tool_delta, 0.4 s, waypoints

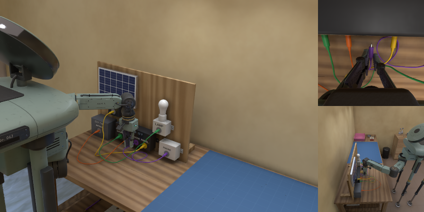R -108 750 1393, 6 100 8, 84 -1 -54, 11. Base. Camera 809, 2 36 93, 100 -6 0

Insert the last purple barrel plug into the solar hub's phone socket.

R521501503501499499489 B500500500
